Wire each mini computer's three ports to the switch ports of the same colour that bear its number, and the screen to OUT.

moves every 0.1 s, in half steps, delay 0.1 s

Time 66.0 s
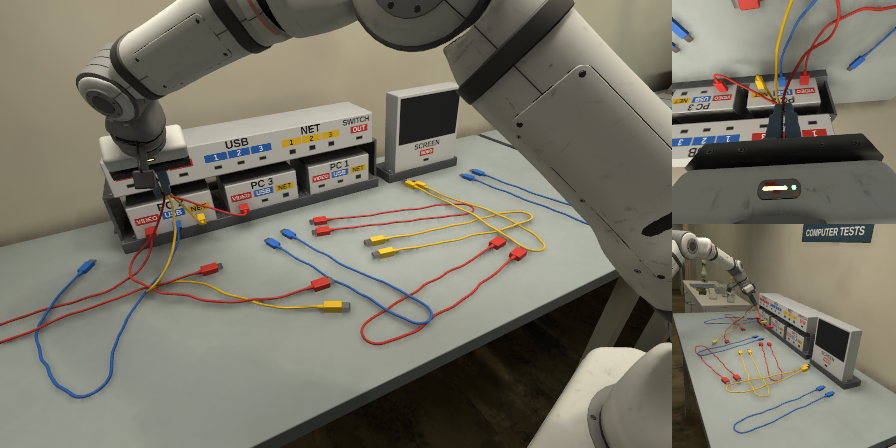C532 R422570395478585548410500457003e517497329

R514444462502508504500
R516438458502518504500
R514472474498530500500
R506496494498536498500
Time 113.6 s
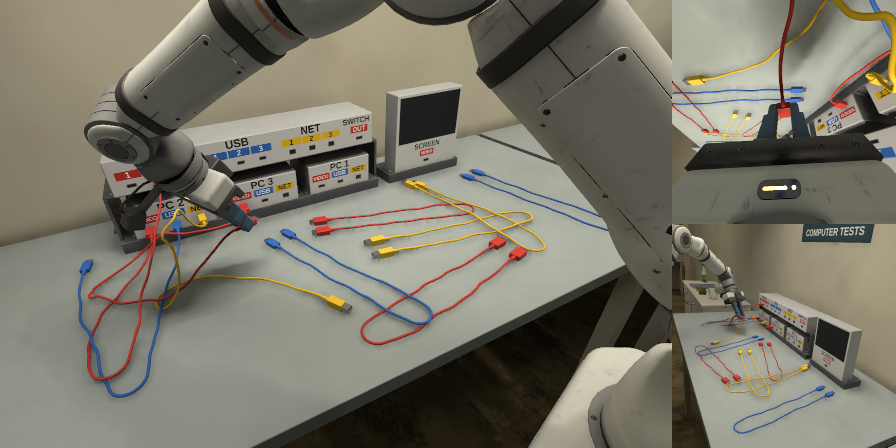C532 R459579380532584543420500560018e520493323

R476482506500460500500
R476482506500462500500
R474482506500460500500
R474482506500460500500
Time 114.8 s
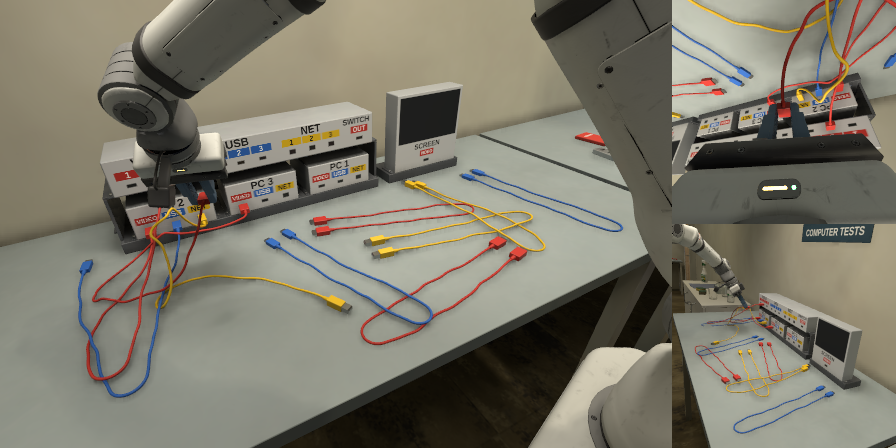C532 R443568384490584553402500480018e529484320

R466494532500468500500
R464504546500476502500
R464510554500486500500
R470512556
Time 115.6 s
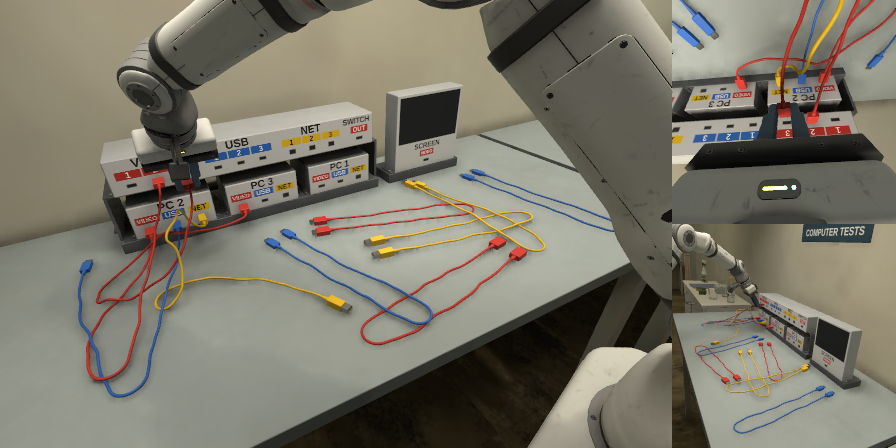C532 R432569399477584548410501457018e524492330

hold
hold
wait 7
R494500508
R490500516
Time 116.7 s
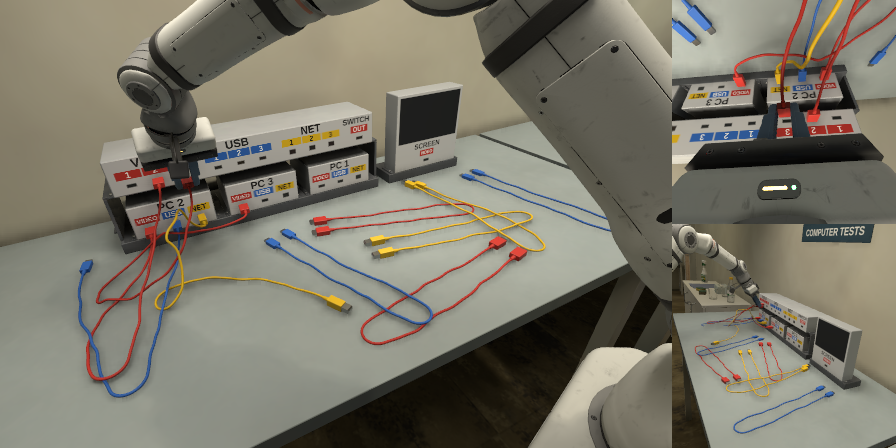C532 R431569400477584549410501457018e523492330

R488502522
R490500522
R490498518502500502500
R490500516
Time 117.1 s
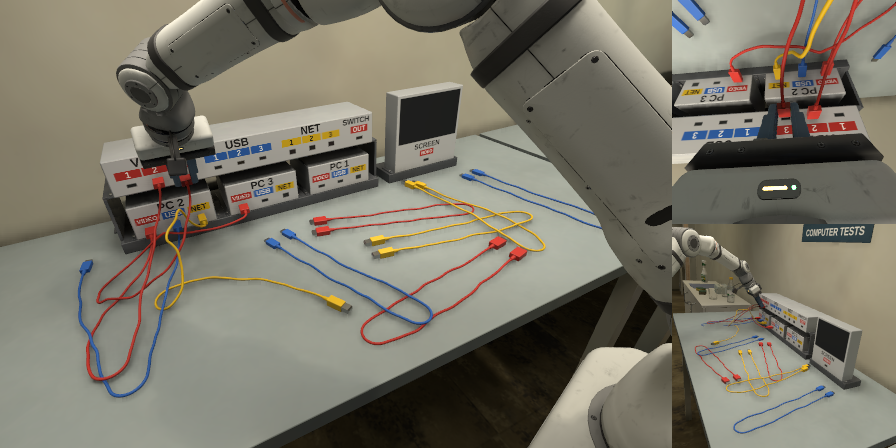C532 R429569404477584549410501457018e521495332

R490502518504500502500
R488502522506500504500
R488504526
R486504530508498504500
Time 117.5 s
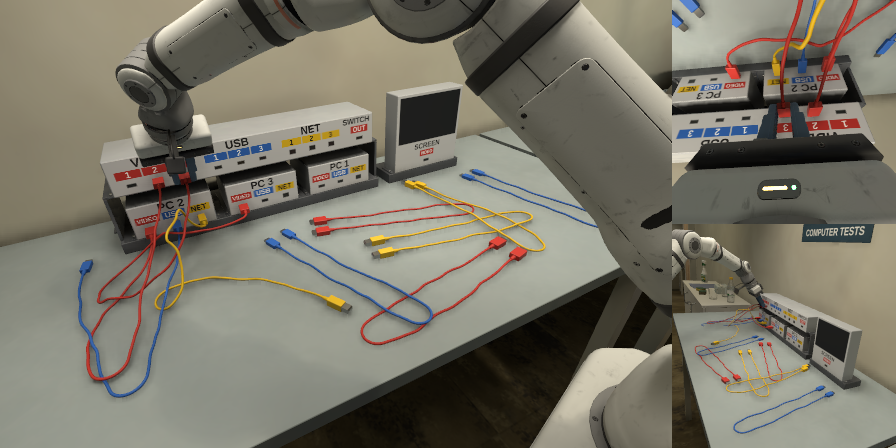C532 R428569406477584549410501457018e520497334

R488506528
R490504522
R492504518504500502500
R496502510502500502500
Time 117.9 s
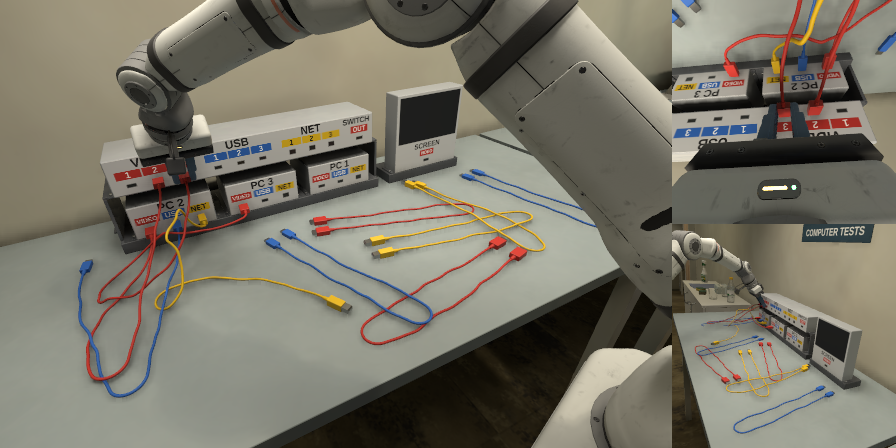C532 R428569407477583550410501457018e519498334

R500500504500500500500
R502498498498500500500
hold
R502498498498500500500
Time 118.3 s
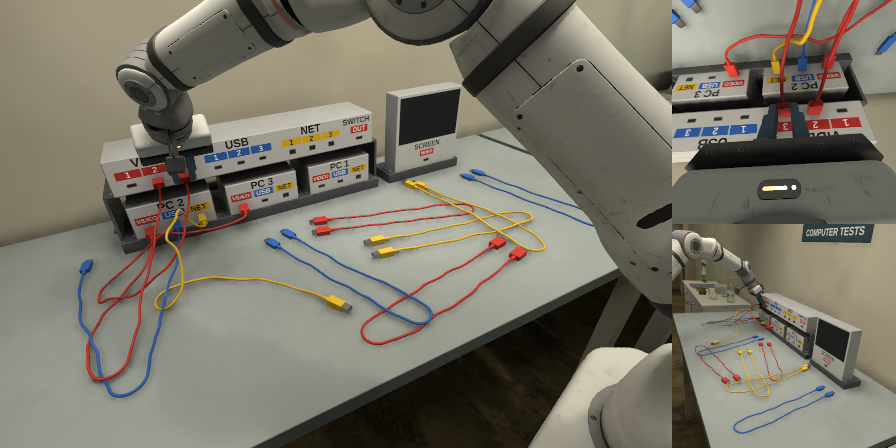C532 R428569407477584549410501457018e520497334

hold
hold
R502498498500500500510
hold
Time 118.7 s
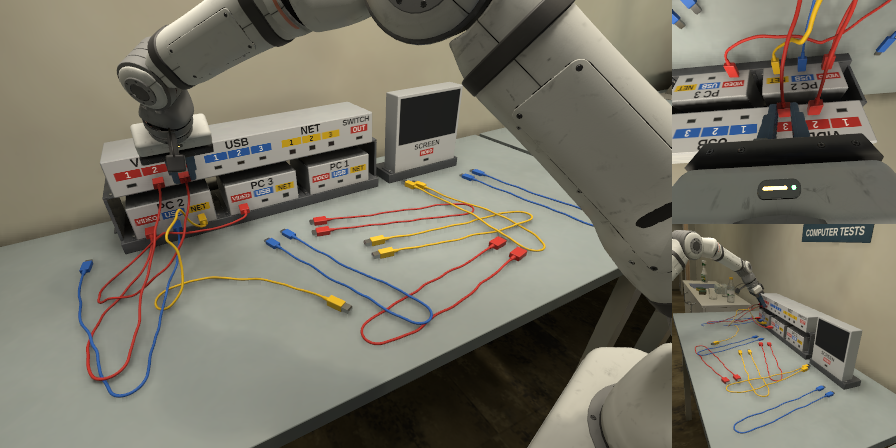C532 R428569407477584549410500457018e520497334

hold
hold
R502498498
R506488488
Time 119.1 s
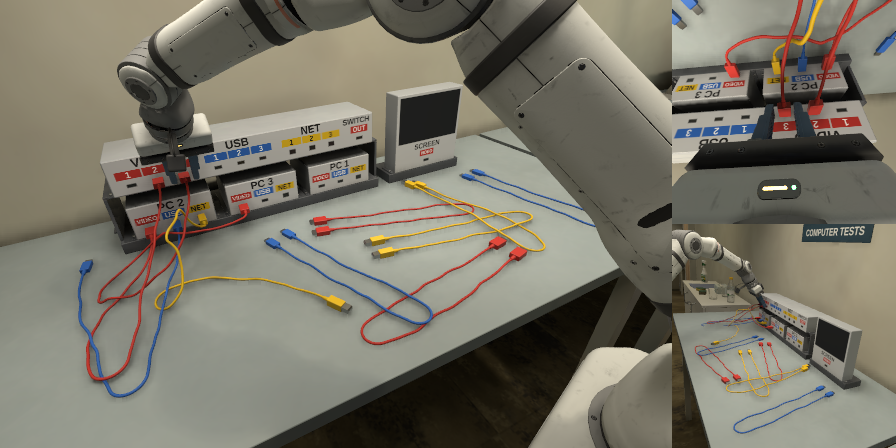C532 R428569406477584549410500457028e520497334

R512474478
R526458466500494500500
R542450464500488500500
R560452476500478500500
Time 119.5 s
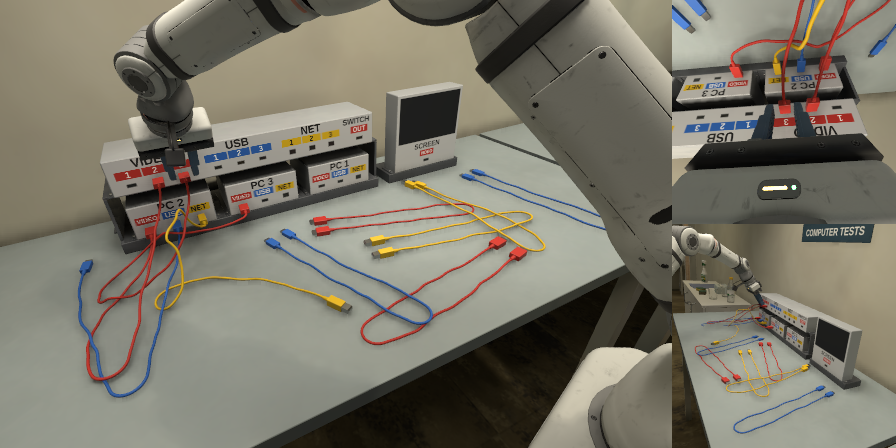C532 R430564402476584548410500455028e523492331

R572464490498468500500
R576482508498462500500
R574492516500460500500
R572500520500460500500
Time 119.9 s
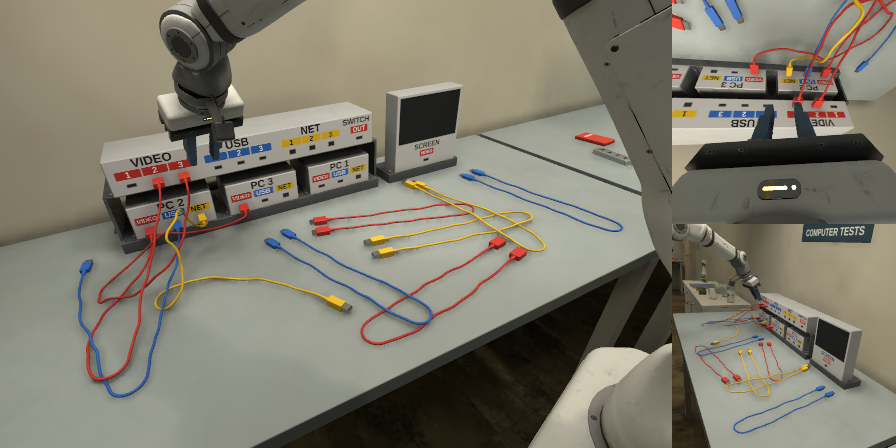C532 R444557399467584542421499438028e538481327

R570502522500460498500
R572508522500460498500
R570514522500460498500
R570522522500460500500
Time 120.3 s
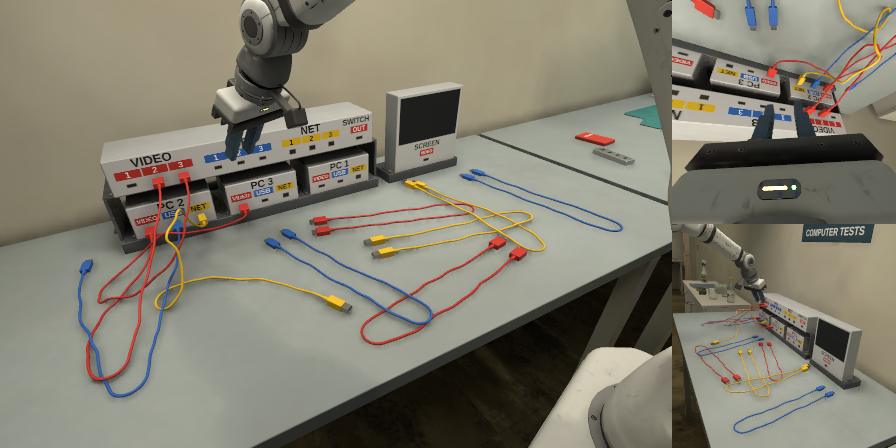C532 R458558403457584532441500419028e549476328

R570526522500460500500
R572534520500458498500
R572540520500458498500
R572548522500458498500
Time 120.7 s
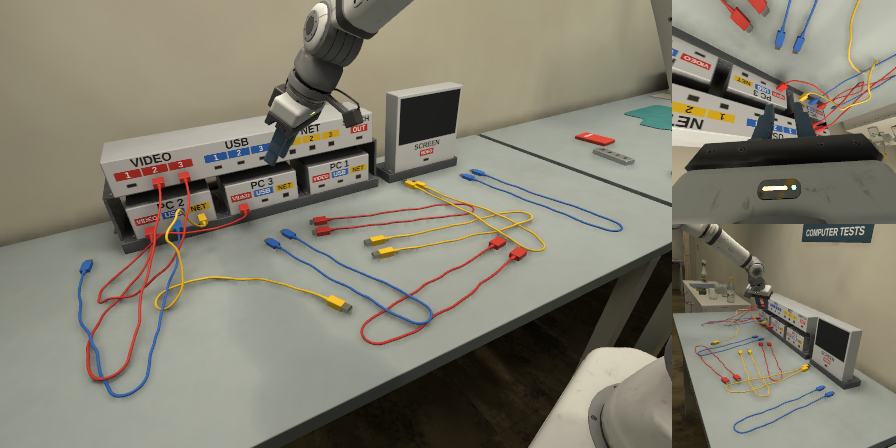C532 R472563407450584518465500406028e556475332

R570552522500460500500
R570556522500460500500
R568558522500460500500
R558564524500464498500
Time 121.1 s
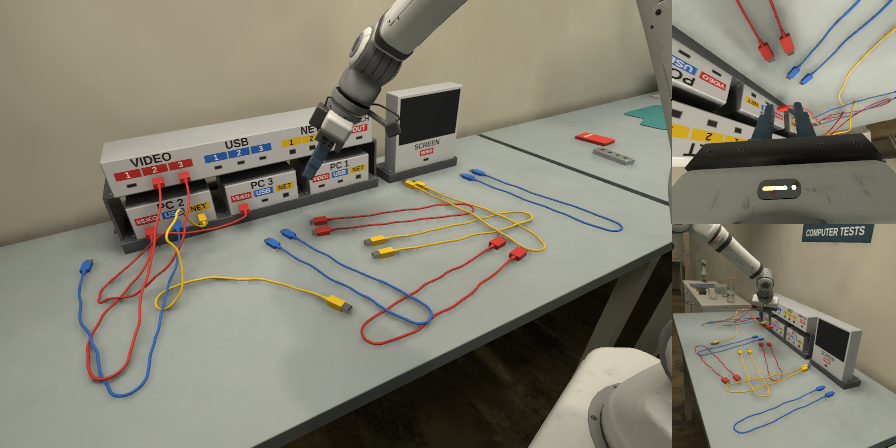C532 R487573411447584503493499400028e559477340

R544568524500470498500
R522560520500480498500
R506544516
R496522508502498500500
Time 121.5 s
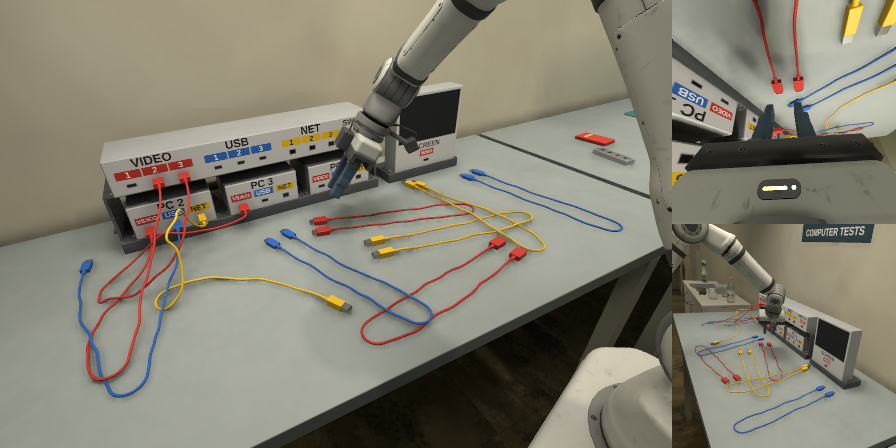C532 R496586416448585492514499401028e559484351

R498510502
hold
hold
hold
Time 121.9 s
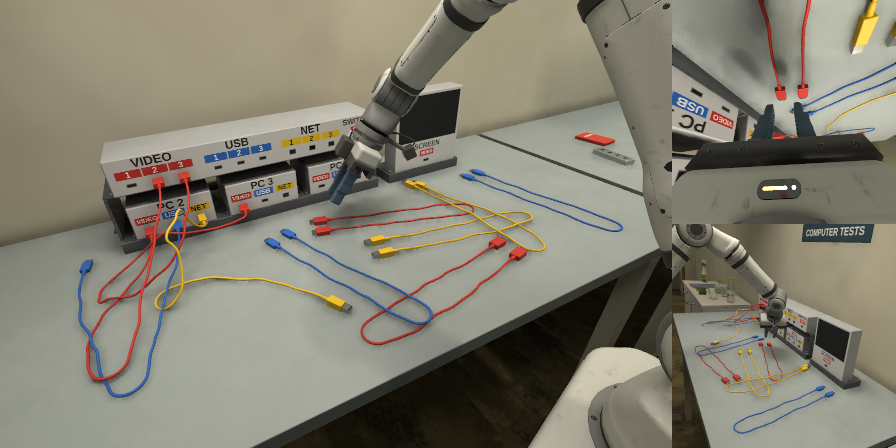C532 R496589417448585492515500401028e558485353

R490508500500498500500
R482518500500494500500
R472532500500492500500
R470538502500492500500
R476538500500494500500
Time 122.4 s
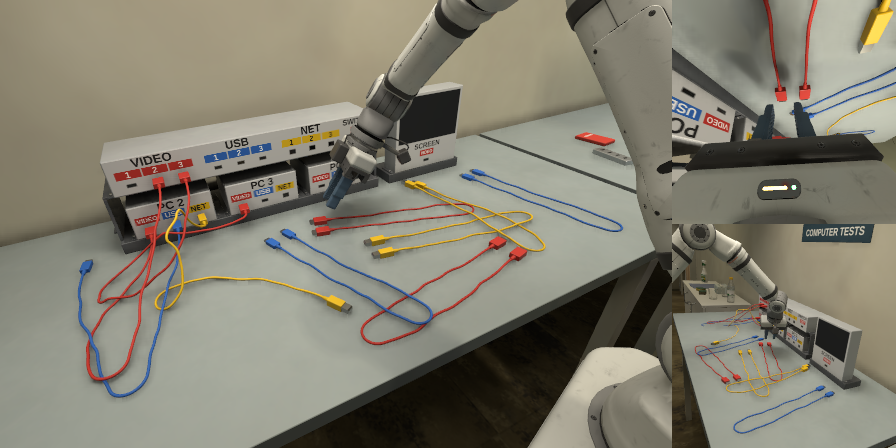C532 R492592417448585490518500402028e556488356

R486536500500496500500
R494528500
R498524500
R500514500
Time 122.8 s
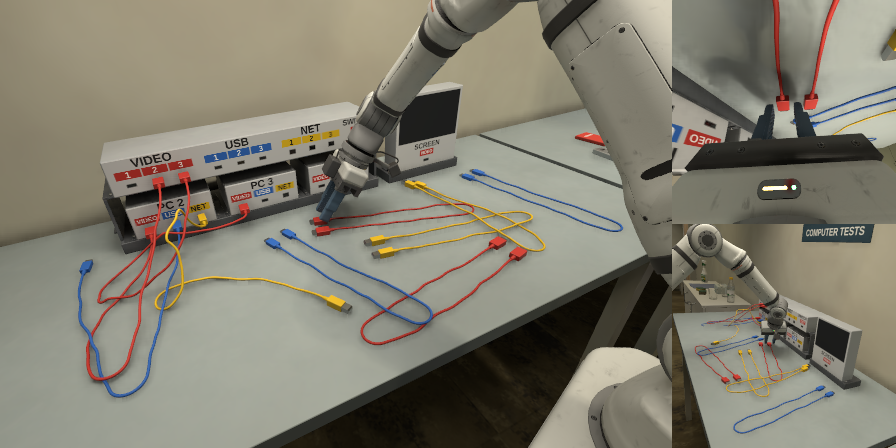C532 R489600417448585489521500402028e552492360

hold
hold
R500500500500500500472
hold
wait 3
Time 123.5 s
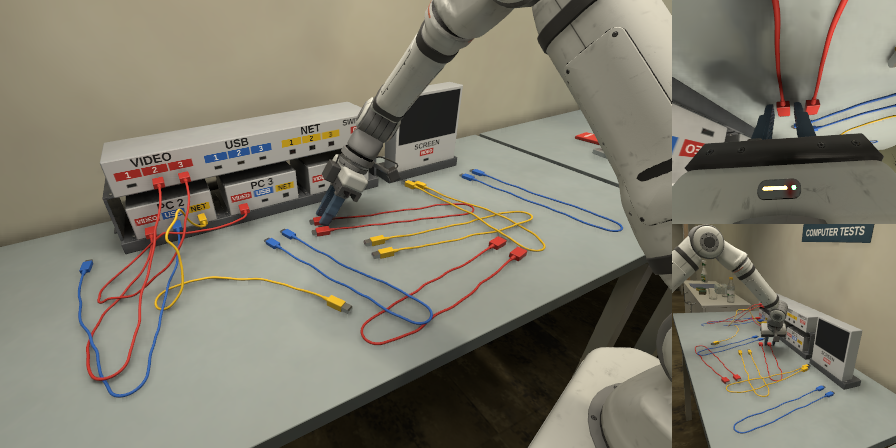C532 R489602417448585489521500402028e552493360

hold
hold
hold
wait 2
R504482494
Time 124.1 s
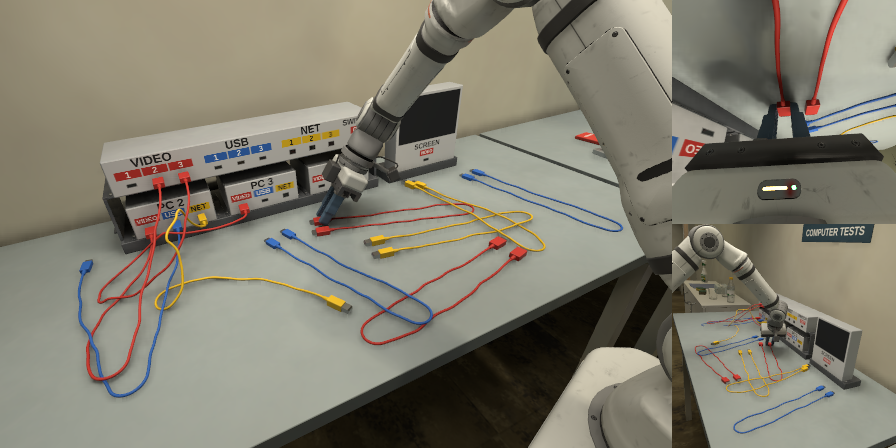C532 R489602417448585489521500402018e552493360

R506464492500502498500
R506440494502510494500
R504430500502520490500
R502428510502528486500
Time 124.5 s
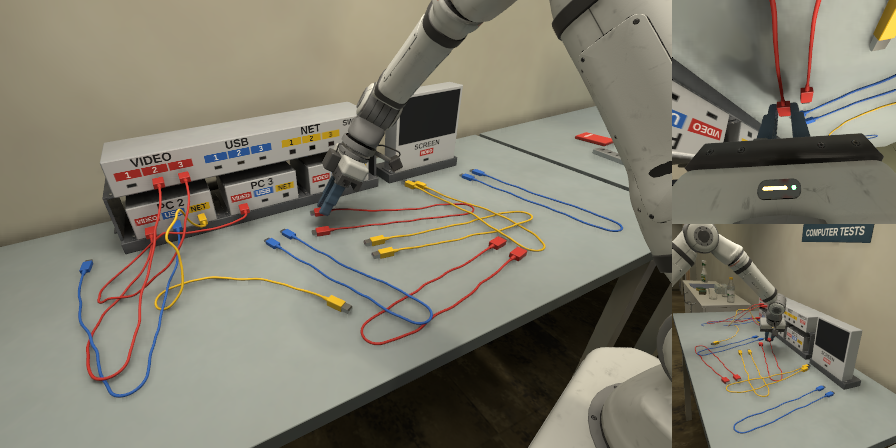C532 R490593416450586491517500401018e554489356

R502436518500534482500
R498444524500536482500
R498450524500536482500
R498454524500538482500
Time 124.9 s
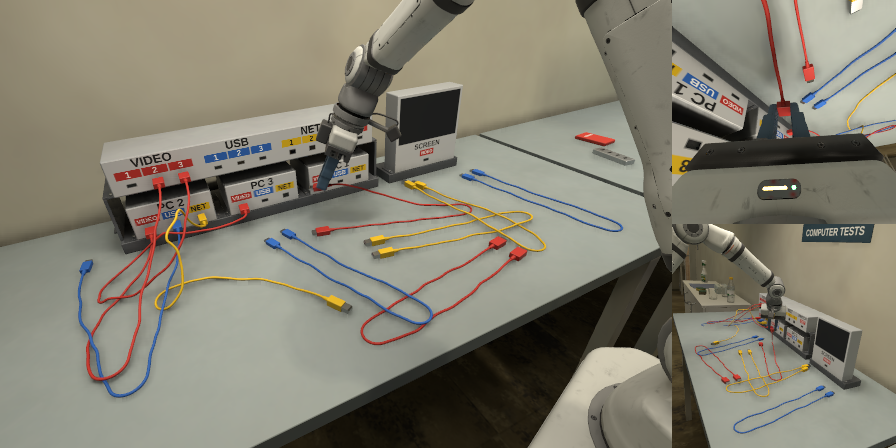C532 R490581420460591502494500400018e555484349

R500460522498538484500
R502468518496540488500
R506474512498540492500
R508482506498540496500
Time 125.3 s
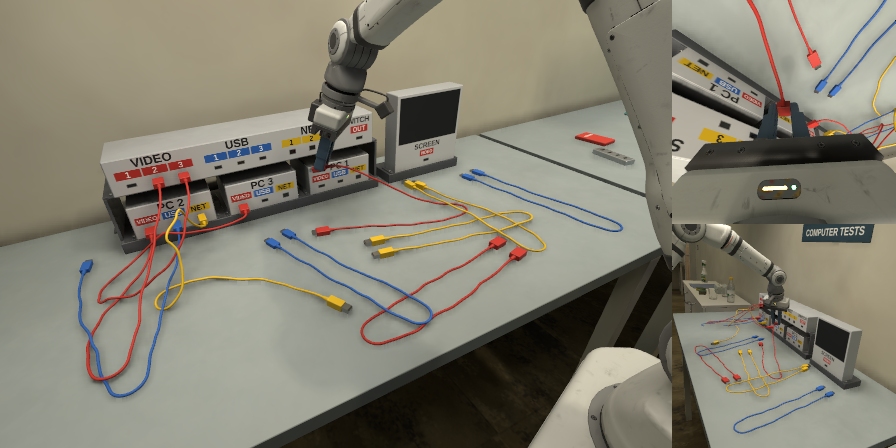C532 R490573424471595510467499405018e554482346

R512490500500540500500
R516500496502540504500
R516508490506540508500
R518516484508538510500
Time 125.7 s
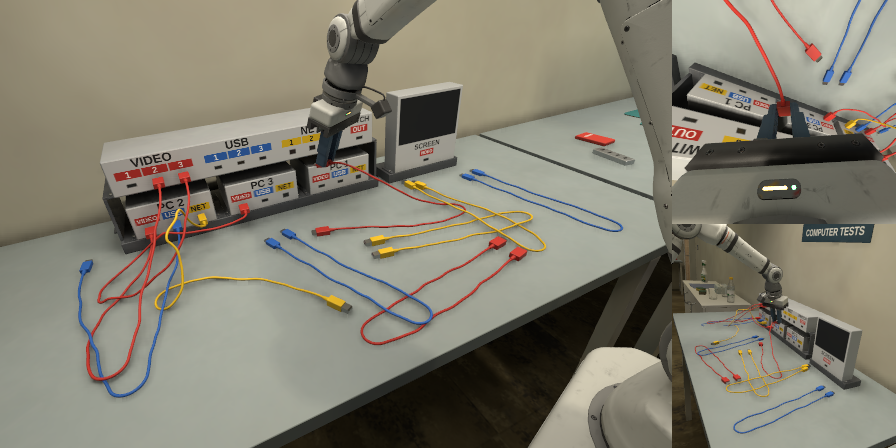C532 R493572424474595518442500418018e555480343

R520524480510536512500
R522528478512536512500
R522532478514536512500
R520536482516536512500
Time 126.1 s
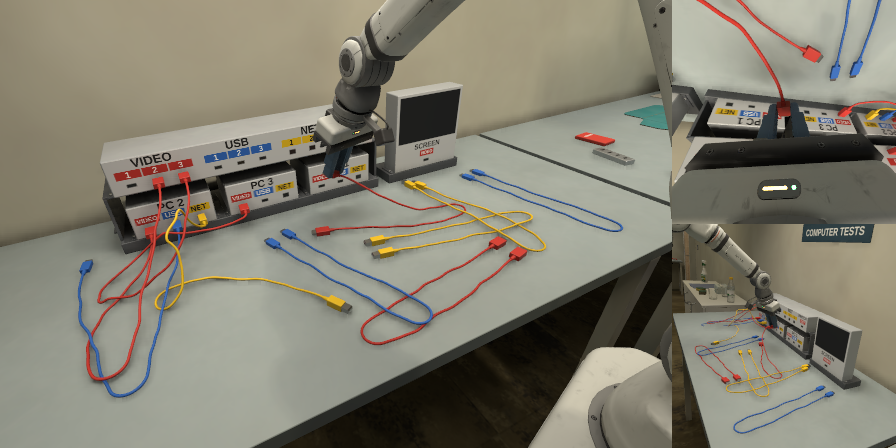C532 R497577420473591532423500436018e558476337

R516540490516534512500
R504546508512528510500
R490550528508520506500
R480546544504512502500
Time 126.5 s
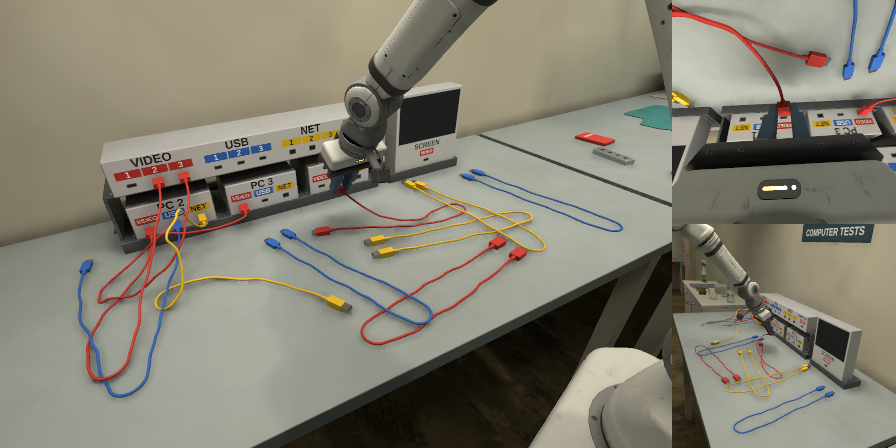C532 R499586420475585546412500453018e557476335

R476536550
R480520544
R484508536
R490500522
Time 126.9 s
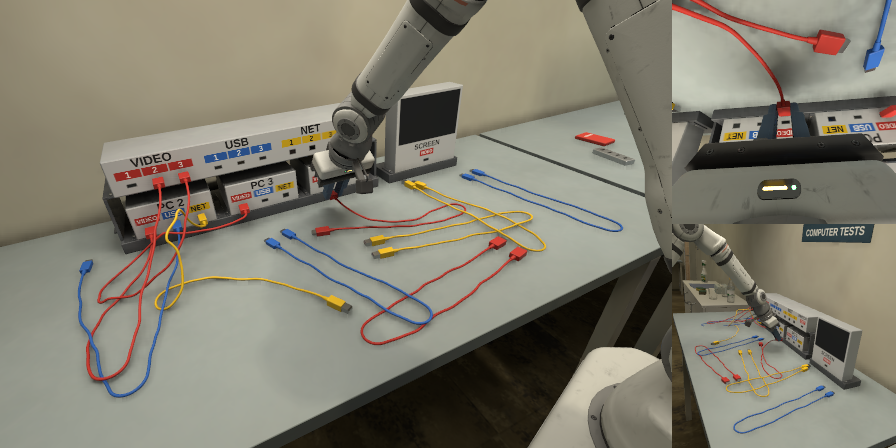C532 R495592429477585548410500456018e551482343

hold
R500500502
hold
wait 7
R496500508
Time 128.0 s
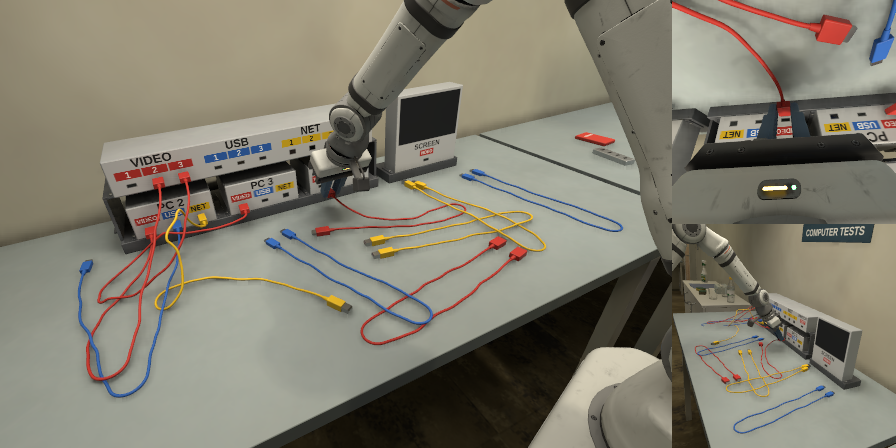C532 R494592431477584548410500457018e550483345

R492500518
R490502522
R490500520
R492500516502500502500
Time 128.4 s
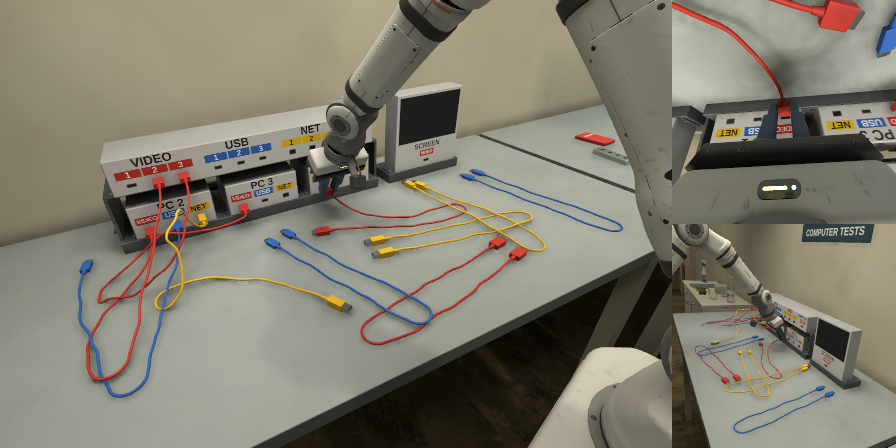C532 R492592434477584548410500457018e549485347

R492500516504500502500
R492502518504500502500
R488504522506500502500
R488504524506500504500
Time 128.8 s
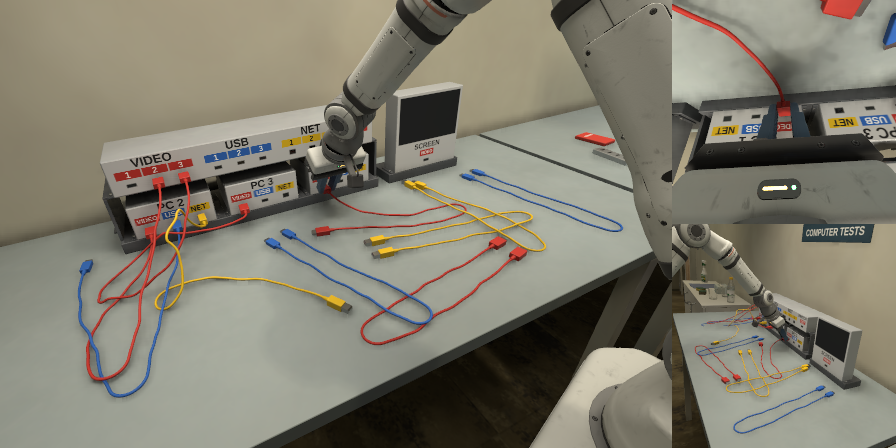C532 R491592436476584549410500457018e548486348

R488504524506500504500
hold
hold
R492504518502500502500
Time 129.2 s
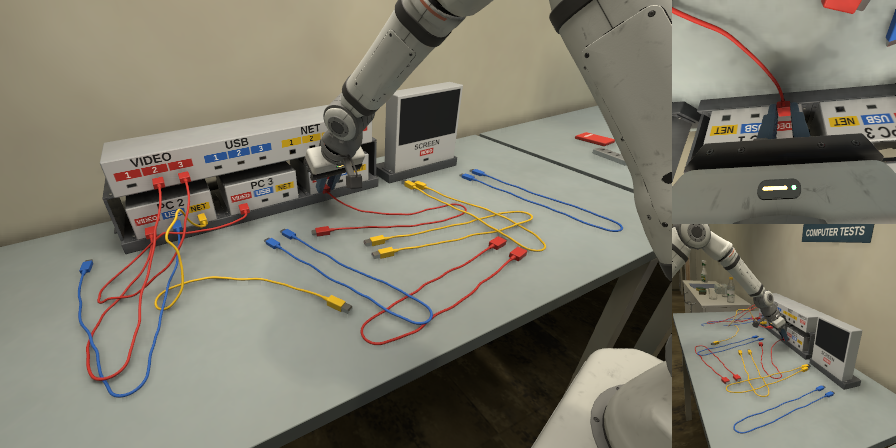C532 R491592437476583550410500457018e547487349

R494502512500500500500
R498500504500498500500
R500500500498500500500
R500500498
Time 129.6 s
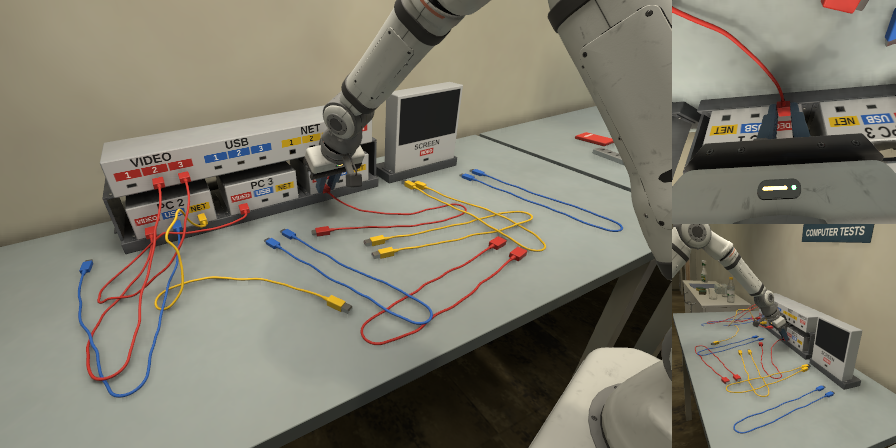C532 R491592437476584549410500457018e547486349

hold
hold
R500500498500498500510
hold
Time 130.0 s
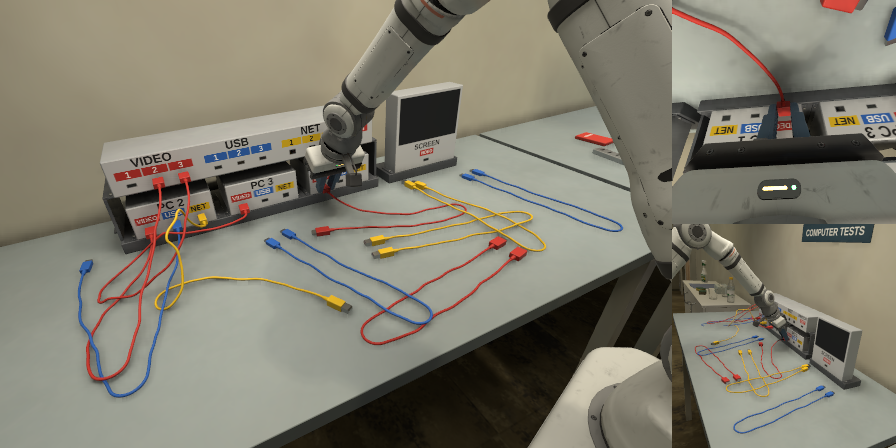C532 R491592437476584549410499457018e548486349

hold
hold
hold
hold
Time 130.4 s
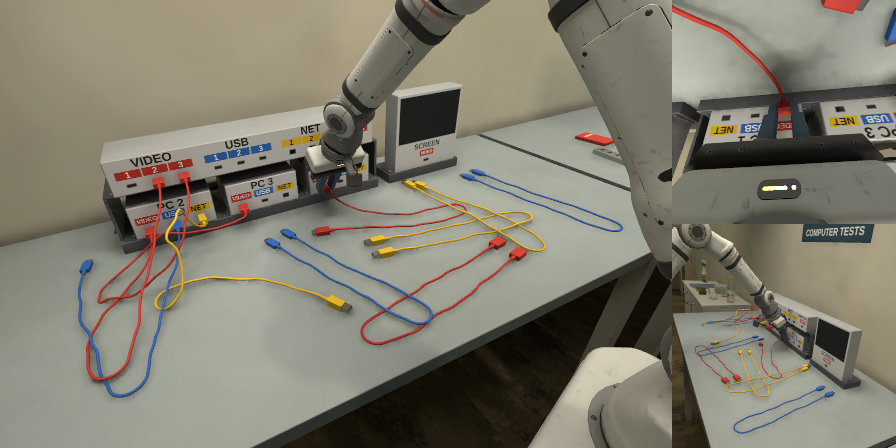C532 R491592437476584549410499457018e548486349

hold
hold
R504492494
R510480486
R514464472500498498500
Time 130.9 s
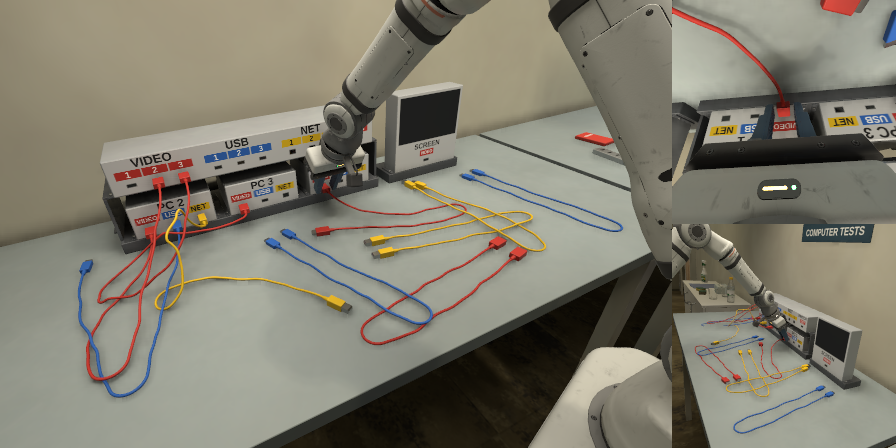C532 R491592436476584549410499456028e548486348

R518448462500494498500
R520436456500486500500
R520428456500476500500
R514428460500468500500
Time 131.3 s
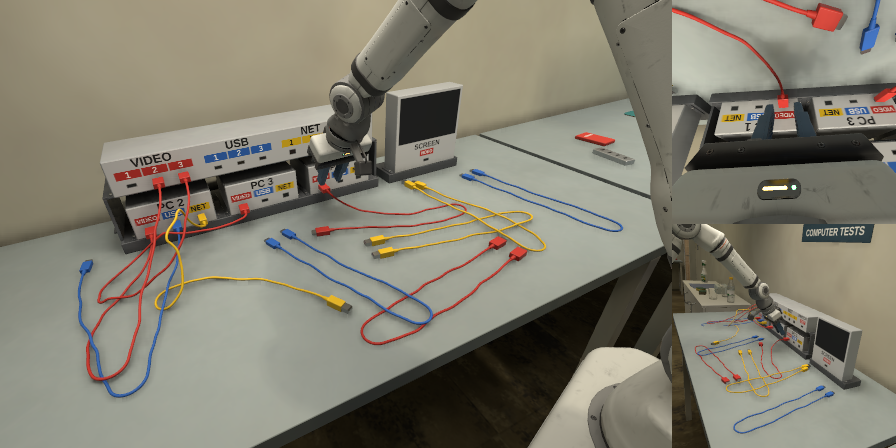C532 R494583429474584548412500452028e554479340

R508434466498462500500
R506442474498460500500
R504450480500460500500
R502460480500460498500
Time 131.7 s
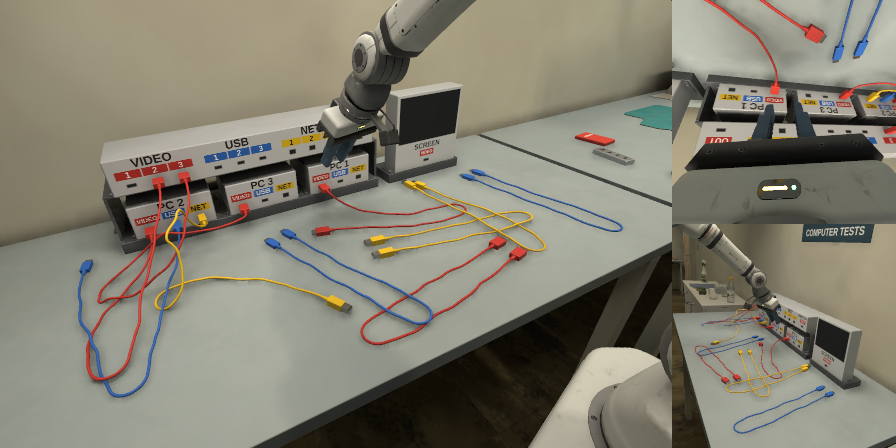C532 R496569422463584540426500433028e562473332

R502470480500460498500
R502484480500460500500
R502494482500460500500
R502506482500460500500
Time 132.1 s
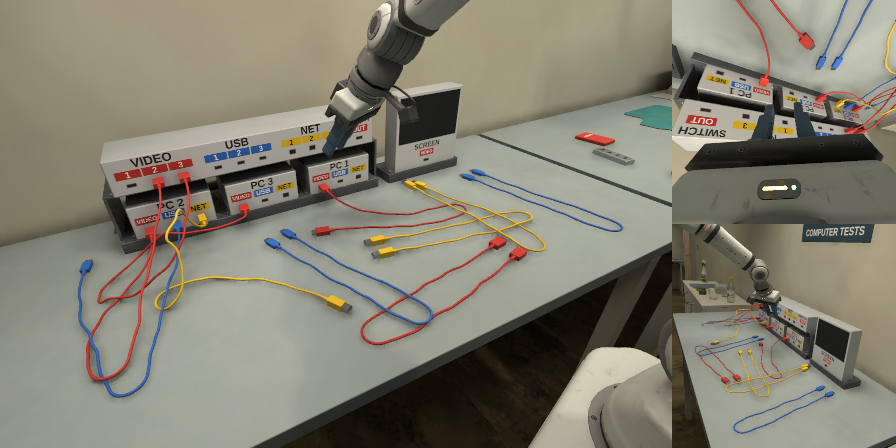C532 R497563418454584528447500415028e565472330

R502518480500460500500
R502530480500460500500
R502540480500460500500
R502550480500460500500
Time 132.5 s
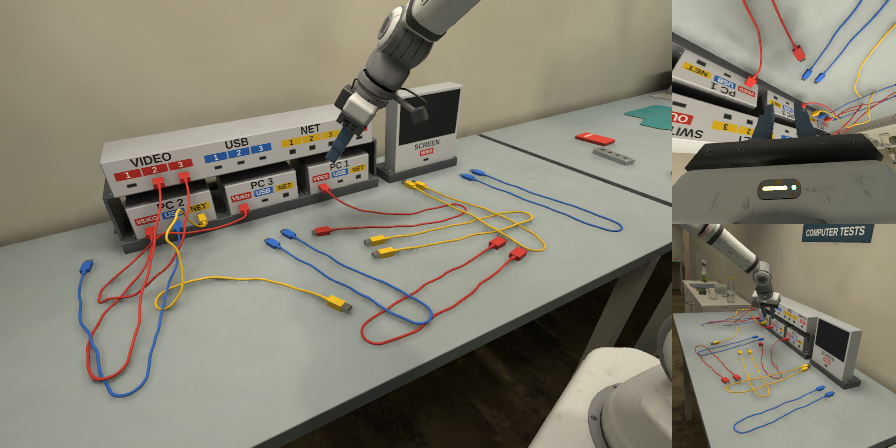C532 R497566414448584515473500404028e566473333

R504558480500460500500
R502564480500462500500
R498570482500464498500
R496566486500472498500
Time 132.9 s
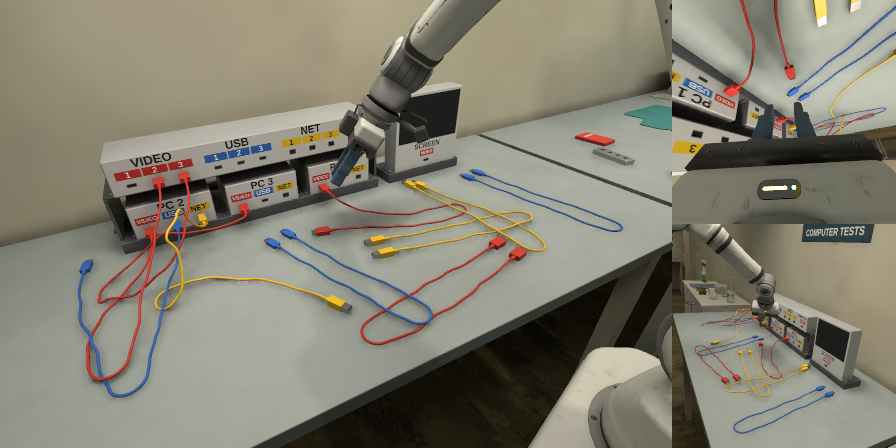C532 R497577410446584500500500400028e563477341

R496554490500484500500
R498534494
R498516498
R498506500
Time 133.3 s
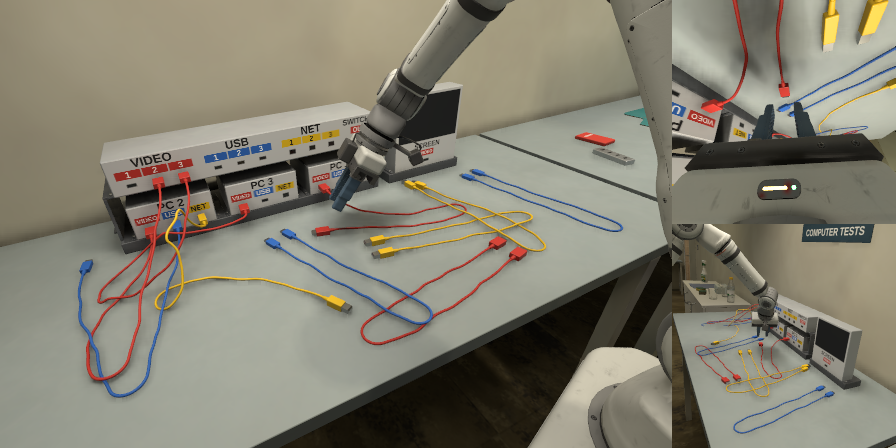C532 R496588408447584493513500401028e560481347

hold
hold
hold
R494508498500498500500
R484520496500494498500
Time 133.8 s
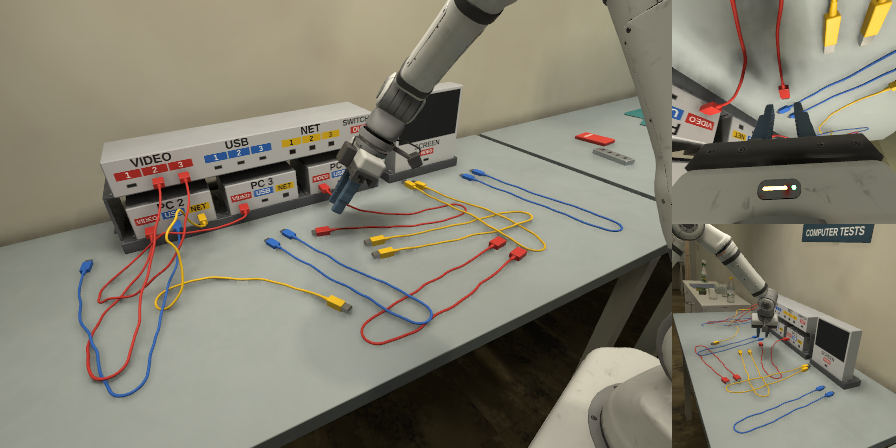C532 R496589408447584493513500401028e560481348

R476532496500492498500
R472538496500492500500
R480538496
R488536496500498500500
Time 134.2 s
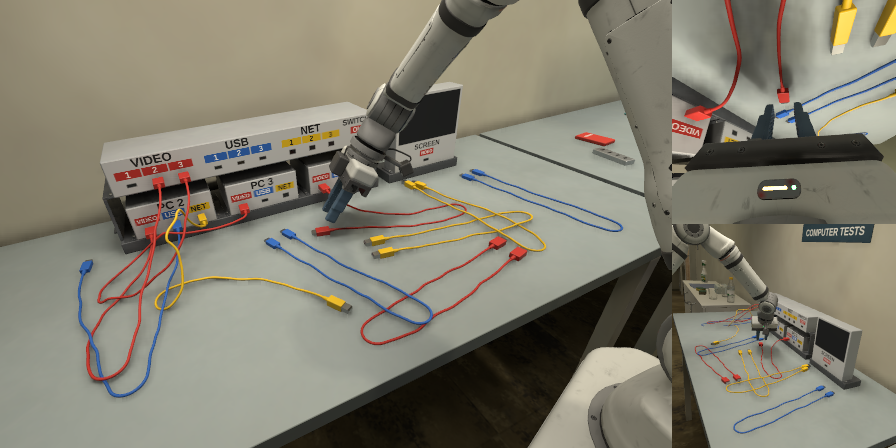C532 R492595407448585491518500402028e556484351

R496530498
R498524500
R500514500
hold
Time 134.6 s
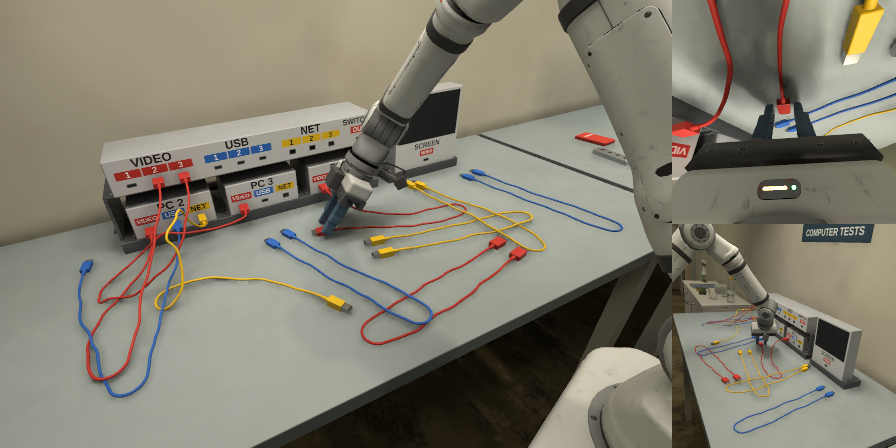C532 R490601407448585490519500402028e553487354

hold
R500498500500500500472
hold
hold
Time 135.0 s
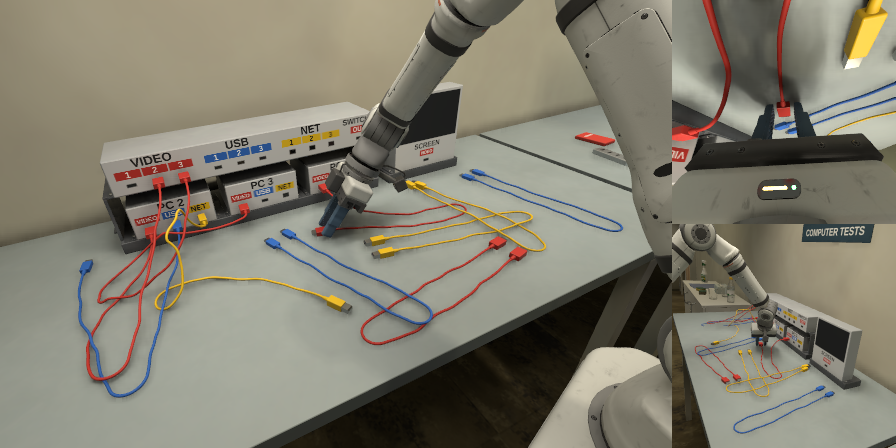C532 R490602407448585490519500402025e553488354

hold
hold
hold
R500484500
R498466500
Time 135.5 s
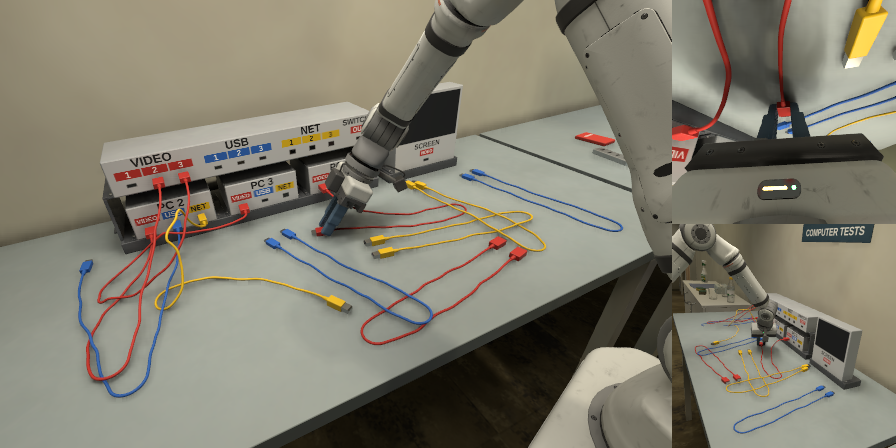C532 R490602407448585490519500402018e553488354

R488444498500506500500
R472432498500512500500
R452424496500520500500
R438424494500526500500
